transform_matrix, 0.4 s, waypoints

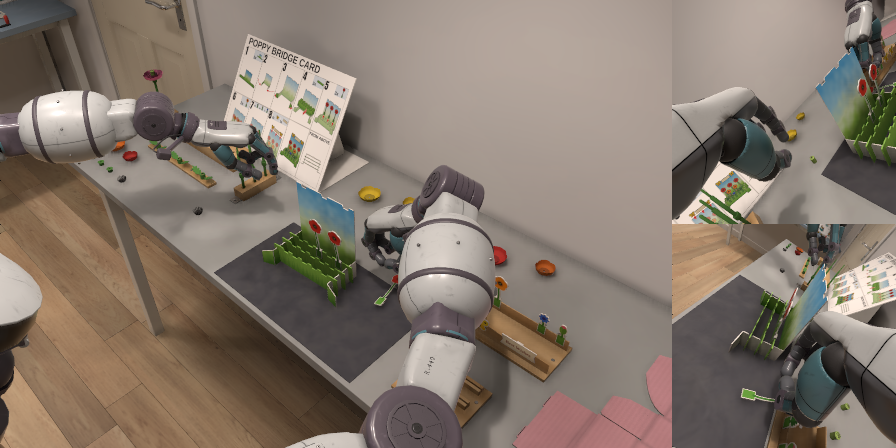R 832 142 80, -5 0 -100, -20 98 1, 0, tips 24 48 133, 28 67 136, 8 54 92. L 719 492 147, 35 -14 -93, -86 33 -38, 0, tips 24 -59 149, 30 -96 155, 8 -54 93. Base. Camera 322 -577 922, 37 67 -64, 85 -52 -4
right matrix: -0.978 -0.203 -0.051 0.832 -0.203 0.979 -0.001 0.142 0.050 0.009 -0.999 0.080; gripper: 0.000; thumb: 0.024 0.048 0.133; index: 0.028 0.067 0.136; middle: 0.008 0.054 0.092
left matrix: -0.361 -0.863 0.353 0.719 -0.933 0.334 -0.135 0.492 -0.001 -0.378 -0.926 0.147; gripper: 0.000; thumb: 0.024 -0.059 0.149; index: 0.030 -0.096 0.155; middle: 0.008 -0.054 0.093
base: 0.000 0.000 0.000

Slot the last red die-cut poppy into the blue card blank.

right matrix: -0.933 -0.355 -0.060 0.821 -0.355 0.935 -0.015 0.135 0.061 0.007 -0.998 0.059; gripper: 0.004; thumb: 0.024 0.039 0.134; index: 0.026 0.077 0.135; middle: 0.008 0.054 0.093
left matrix: -0.361 -0.864 0.353 0.720 -0.933 0.334 -0.135 0.492 -0.001 -0.378 -0.926 0.147; thumb: 0.024 -0.060 0.149; index: 0.030 -0.095 0.155
